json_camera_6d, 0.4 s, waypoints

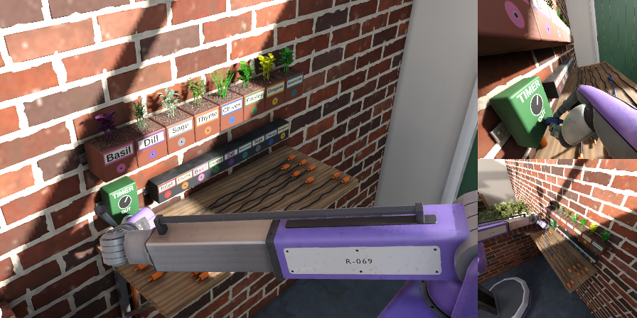R -286 161 1239, -50 14 86, 76 -41 51, 0, tips 14 39 121, 16 62 122, 7 33 70, -8 29 64, -17 31 57. Base. Camera 878, 0 -85 -53
{"arm": {"position": [-0.286, 0.161, 1.239], "rotation": [-0.420, -0.902, -0.102, 0.759, -0.410, 0.506], "gripper": 0.000, "thumb": [0.014, 0.039, 0.121], "index": [0.016, 0.062, 0.122], "middle": [0.007, 0.033, 0.070], "ring": [-0.008, 0.029, 0.064], "little": [-0.017, 0.031, 0.057]}, "base": [0.000, 0.000, 0.000]}

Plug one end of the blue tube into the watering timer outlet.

{"arm": {"position": [-0.288, 0.160, 1.241], "rotation": [-0.405, -0.907, -0.113, 0.768, -0.405, 0.496], "gripper": 0.000, "thumb": [0.018, 0.060, 0.111], "index": [0.020, 0.038, 0.114], "middle": [0.007, 0.033, 0.071], "ring": [-0.008, 0.029, 0.063], "little": [-0.016, 0.031, 0.058]}, "base": [0.000, 0.000, 0.000]}
